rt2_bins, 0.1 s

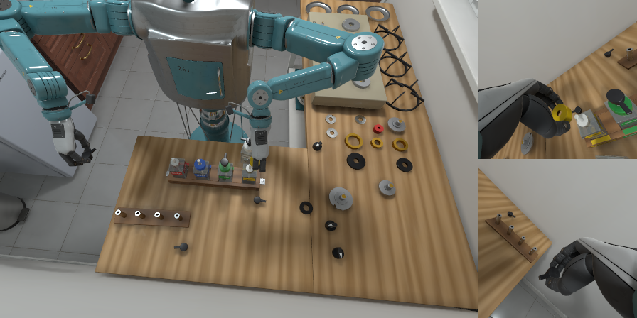R 499 -286 228, 0 0 -100, 99 11 0, 19, tips 15 29 124, 24 63 125, 6 64 125. L 437 251 200, 0 0 -100, -96 -28 0, 32, tips 15 -24 124, 23 -71 125, 5 -71 125. Base. Camera 765 232 893, -42 -5 -90, -12 99 1

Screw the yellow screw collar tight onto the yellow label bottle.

0 128 128 128 128 128 128 243 128 128 128 128 128 128 128 128 128 128 125 125 128 128 128 210 128 128 128 128 128 128 128 128 128 128 128 128
